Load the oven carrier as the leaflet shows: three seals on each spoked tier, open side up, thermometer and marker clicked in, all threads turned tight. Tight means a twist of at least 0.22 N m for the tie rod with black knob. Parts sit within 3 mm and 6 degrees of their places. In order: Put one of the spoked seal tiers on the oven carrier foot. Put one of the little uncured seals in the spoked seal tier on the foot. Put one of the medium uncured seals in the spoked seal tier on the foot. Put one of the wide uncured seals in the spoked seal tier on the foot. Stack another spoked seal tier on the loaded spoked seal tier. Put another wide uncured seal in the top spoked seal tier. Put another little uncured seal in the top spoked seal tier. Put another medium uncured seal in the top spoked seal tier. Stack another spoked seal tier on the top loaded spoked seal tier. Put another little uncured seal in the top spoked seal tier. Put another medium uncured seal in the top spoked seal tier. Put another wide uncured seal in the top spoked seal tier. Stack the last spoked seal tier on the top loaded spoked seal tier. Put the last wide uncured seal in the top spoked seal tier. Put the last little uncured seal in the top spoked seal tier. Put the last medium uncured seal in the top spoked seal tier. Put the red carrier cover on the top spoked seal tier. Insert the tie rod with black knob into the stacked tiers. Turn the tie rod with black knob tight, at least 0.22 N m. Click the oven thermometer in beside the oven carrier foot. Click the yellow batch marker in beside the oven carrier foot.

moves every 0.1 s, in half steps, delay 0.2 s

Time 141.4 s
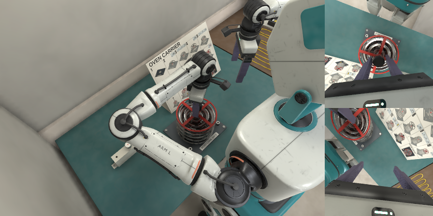C556 R569663401500600500505500600115e641606418 L524680364500600500474500403051e467622317

L500500500500392500500
L500500500500390500500e504476493
L500500500500390500500
L500500500500390500500
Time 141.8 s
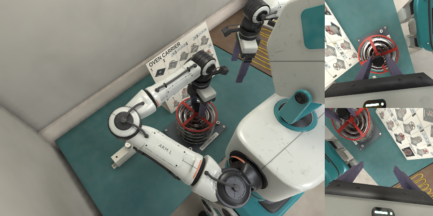C556 R569663401500600500505500600115e641606418 L524680364500600500553500415051e467618316

L500500500500390500500
L500500500500392500500e505474491
L500500500500392500500
L500498500500390500500
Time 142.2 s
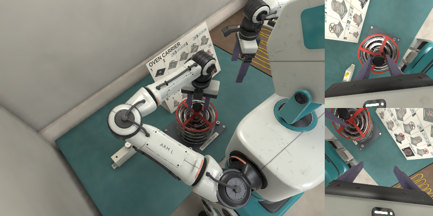C556 R569663401500600500505500600115e641606418 L524680364500600500598500482051e468613314

L500500500500390500500
L500500500501390498500e509472491
L500500500502390501500
L500500500500390500500
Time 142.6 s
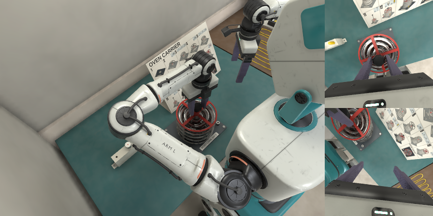C556 R569663401500600500505500600115e641606418 L524680364500600500580500560051e469608313

L500500500501392498500
L500500500500392500500e515468490
L500498500500398500500
L502498501500436500500
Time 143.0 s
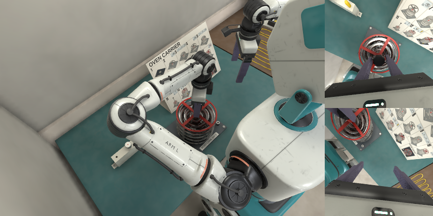C556 R569663401500600500505500600115e641606418 L524680364500600500510500599051e471603311

L500500500500478500500
hold
hold
L502500501500502500460
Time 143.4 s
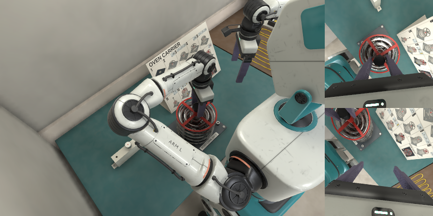C556 R569663401500600500505500600115e641606418 L524680364500600500471500596051e474598310

L501500503500506500460
L499500502500514500460
L500500500500528500500
L500500500500562500500
L501500498500592500490
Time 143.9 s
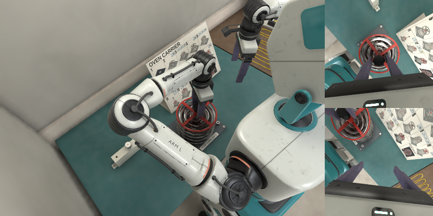C556 R569663401500600500505500600115e641606418 L524680364500600500476500597051e474599311

L500500500500606500490e486524504
L500500500500610500490
L500500500500610500500
L500500500500610500500e490526506
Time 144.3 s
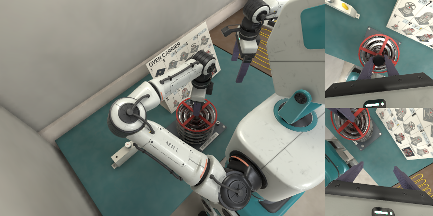C556 R569663401500600500505500600115e641606418 L524680364500600500536500593040e471603312

L500500500500610500500
L502500501500610500500
L502500501500610500500e494520506
L502500501500610500500
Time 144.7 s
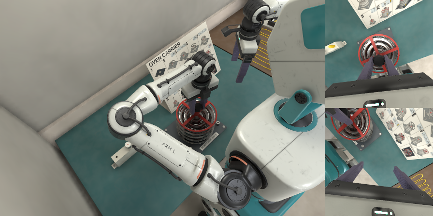C556 R569663401500600500505500600115e641606418 L524680364500600500593500536040e469609313

L502500501500610500500
L504500502500610500500e498520508
L504500502500610500500
L504500500500610500500
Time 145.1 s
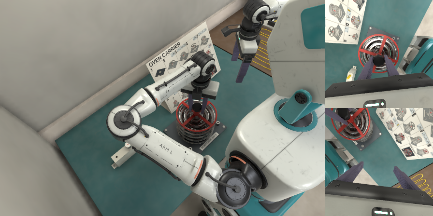C556 R569663401500600500505500600115e641606418 L524680364500600500590500456040e467615314

L504500500500610500500e502516510
L504500500499610502500
L504500500499610502500
L505500498500610500500
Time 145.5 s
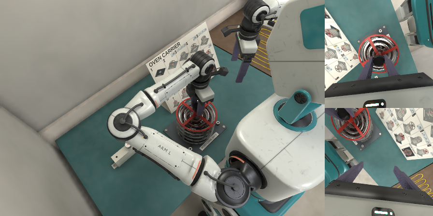C556 R568663401500600500505500600115e641606418 L524680364500600500528500404040e467619315

L505500498500610500500e498514504
L505500498500610500500
L504500497500610500500
L504500497500610500500
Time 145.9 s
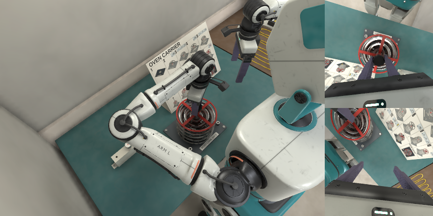C556 R569663401500600500505500600115e641606418 L524680364500600500449500414040e466623317

L504500497500610500500e502512505
L504500497500610500500
L502500496499610502500
L502500496499604502500
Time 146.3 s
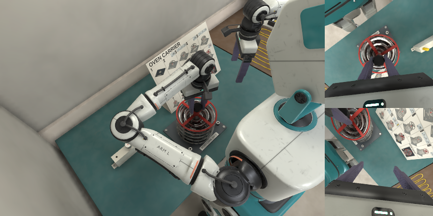C556 R569663401500600500505500600115e641606418 L524680364500600500402500479040e466627318

L502500496500566500500
hold
hold
hold
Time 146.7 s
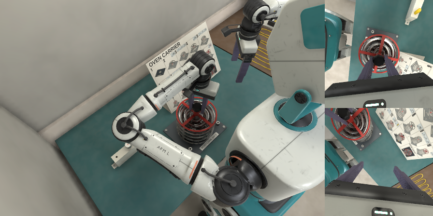C556 R569663401500600500505500600115e641606418 L524680364500600500411500546040e466631319

L502500496499498502512
L500500496499494502500
L500500496500486500500
L502500496500470500500e497488494
L500500500502438501500
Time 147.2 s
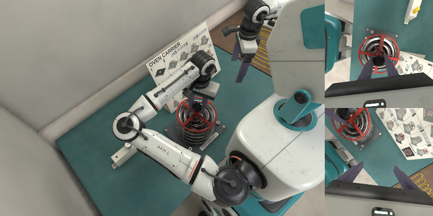C556 R569663401500600500505500600115e641606418 L524680364500600500411500546041e467631319

L500500500500408500500
L500500500500394500500
L500500500500390500500e502480496
L500500500500390500500
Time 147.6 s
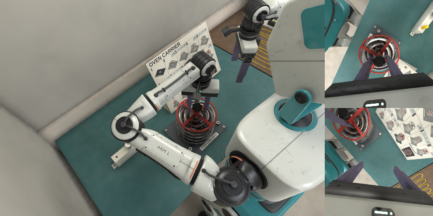C556 R569663401500600500505500600115e641606418 L524680364500600500400500504052e466628318

L500500500500390500500
L500500500500390500500e499480493
L500500500500390500500
L500498500500390500500
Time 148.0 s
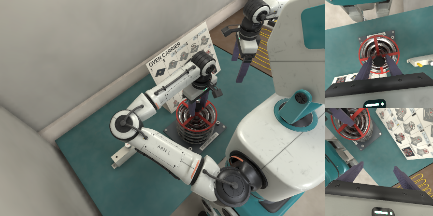C556 R569663401500600500505500600115e641606418 L524680364500600500429500429052e466625317

L500500500500390500500
L500500500500392500500e500478491
L500500500500392500500
L500498500500390500500
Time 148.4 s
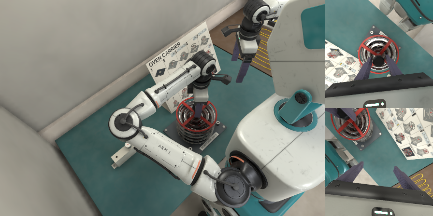C556 R569663401500600500505500600115e641606418 L524680364500600500505500400052e467621316

L500500500500390500500e503480495
L500500500500390500500
L501500498501390498500e505476491
L500500500500392500500
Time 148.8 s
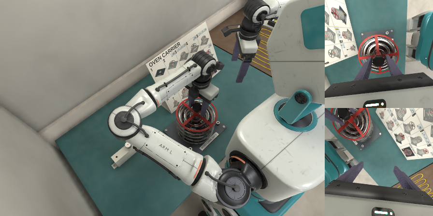C556 R569663401500600500505500600115e641606418 L524680364499600500577500436052e467616315

L500500500500392500500
L502500501500390500500e506474492
L500500500500390500500
L500498500501390498500
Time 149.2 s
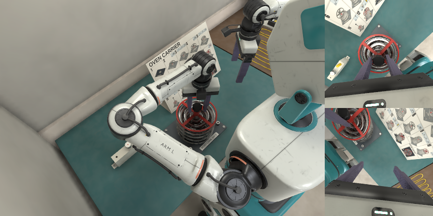C556 R569663401500600500505500600115e641606418 L524680364500600500599501512052e469611314

L500500500501390498500e507474490
L500500500500390500500
L500500500500392500500
L500500500500392500500
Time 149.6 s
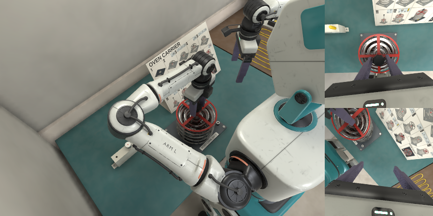C556 R569663401500600500505500600115e641606418 L524680364500600500557500582052e470605312

L500500500500398500500e514470491
L500500500500436500500
L500498500502478501500
L500500500
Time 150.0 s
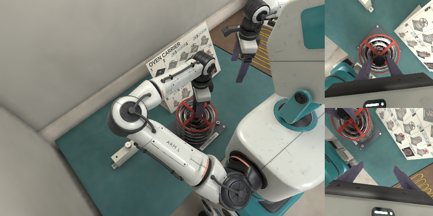C556 R569663401500600500505500600115e641606418 L524680364500600500481500598052e473600311

hold
L500500500500500500460
L500500500498502499460
L500500500498506499460
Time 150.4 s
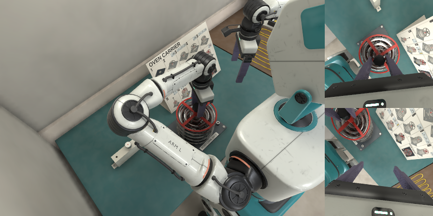C556 R569663401500600500505500600115e641606418 L524680364499600500471499596052e474598310

L500502500500514500500
L501500498500528500460
L501500498500562500500
L501500498500594500500
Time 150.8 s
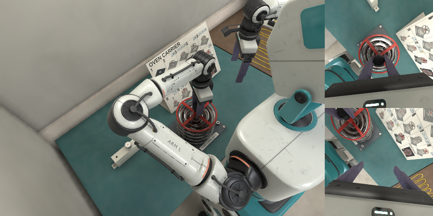C556 R569663401500600500505500600115e641606418 L524680364500600500479500598040e473599311

L501500498500606500500e488526505
L501500498500610500500
L500500500500610500500
L500500500500610500500e492524507
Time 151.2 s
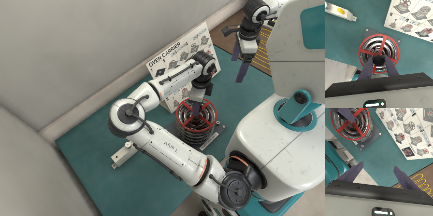C556 R569663401500600500505500600115e641606418 L524680364500600500546500589040e471604312

L500500500500610500500
L502500501500610500500
L502500501500610500500e494520506
L502500501500610500500
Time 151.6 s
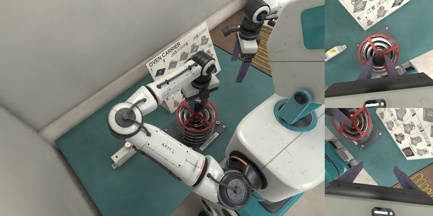C556 R569663401500600500505500600115e641606417 L524680364500600500596500526040e469610313

L502500501500608500500
L503500499500608500500
L503500499500610500500e500518509
L503500499500610500500
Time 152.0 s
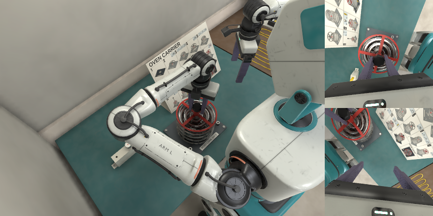C556 R569663401500600500505500600115e641606418 L524680364500600500585500447040e467615314

L503500499500610500500
L503500499500610500500e501516507
L503500499500610500500
L503502499500610500500
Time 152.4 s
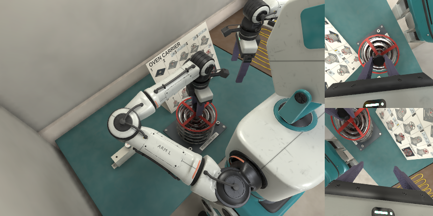C556 R569663401500600500505500600115e641606418 L524680364500600500519500402040e466620316

L503502499500610500500
L504502497500610500500e502514508
L504502497500610500500
L504502497500612500500
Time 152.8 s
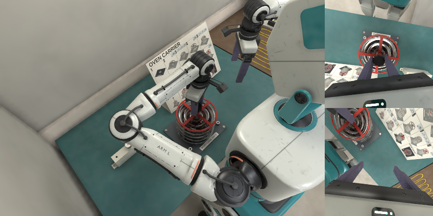C556 R569663401500600500505500600115e641606417 L524680364500600500440500420040e466624317

L504502497500610500500e500514504
L504502497500610500500
L502502496500610500500
L502502496500602500500
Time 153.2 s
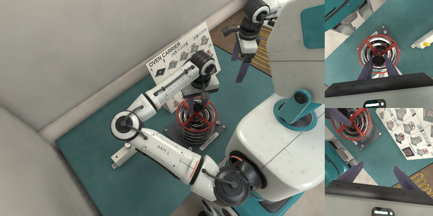C556 R569663401500600500505500600115e641606418 L524680364500600500401500490040e466627318

L502502496500564500500
L501502498500524500500
hold
hold
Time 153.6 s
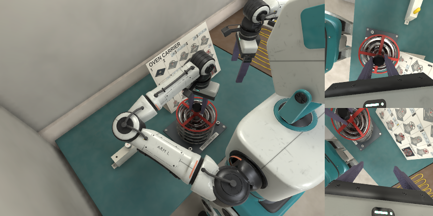C556 R569663401500600500505500600115e641606418 L524680364500600500412500547040e467631319

L502500496500498500512
L502500496500494500500
L502500496500484500500
L502500496500470500500e497488494
L500500500502438501500
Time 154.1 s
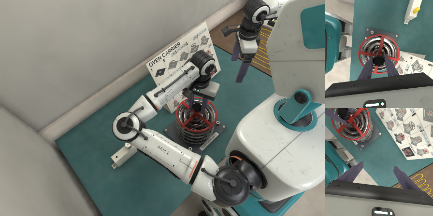C556 R569663401500600500505500600115e641606418 L524680364500600500411500546040e467631319

L499500502502408501500
L500500500500394500500
L500500500500390500500e498480492
L500500500500390500500
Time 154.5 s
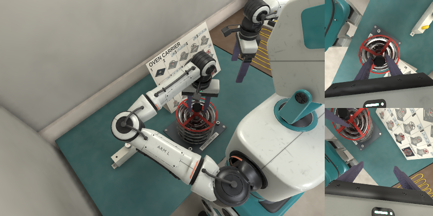C556 R569663401500600500505500600115e641606418 L524681364500600500400500504052e466628318

L500500500500390500500
L500500500501390498500
L500500500500390500500e499480493
L500500500500390500500
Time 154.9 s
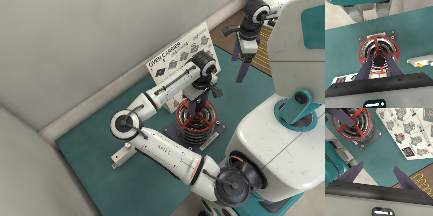C556 R569663401500600500505500600115e641606418 L524681364500600500429500429052e467625318

L500500500500392500500
L500500500500392500500e503480495
L500500500500390500500
L500500500500390500500
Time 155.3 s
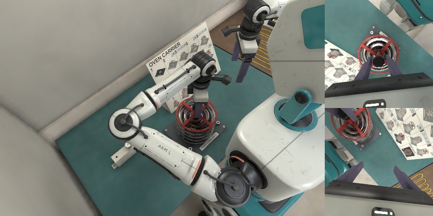C556 R569663401500600500505500600115e641606418 L524681364500600500504500400052e467621316

L500500500500390500500e503480495
L500500500500390500500
L500500500501392498500e506478494
L500500500501392498500
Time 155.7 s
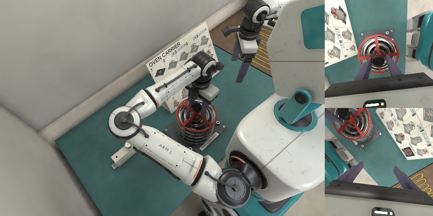C556 R569663401500600500505500600115e641606418 L524681364500600500577500436052e467617315

L500498500500390500500
L501500498498390499500e507476495
L502500501501390498500
L500500500500390500500e509470491
